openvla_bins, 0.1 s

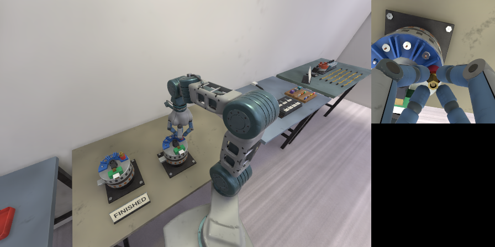R -24 51 694, 0 74 68, 100 2 -2, 20, tips 0 -19 157, 19 0 157, 0 19 158, -19 0 157. Base. Camera 692, 0 -73 -68

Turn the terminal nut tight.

128 127 128 128 95 97 32 128 128 128 128 128 128 128 128 128 128 128 128 128 128 128
